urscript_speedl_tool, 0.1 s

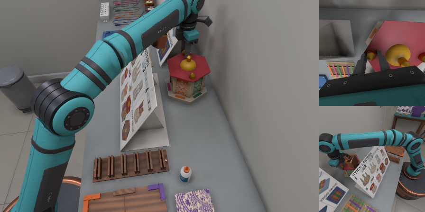R 102 535 714, 0 100 1, 38 1 -92, 32. Base. Camera 700, -2 79 61, 100 2 0

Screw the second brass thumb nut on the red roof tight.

speedl(in_tool([-0.005, 0.002, 0.003, 0.01, -0.02, -0.18]), a=5)
rq_move(181)
set_base([0.000, 0.000, 0.00])
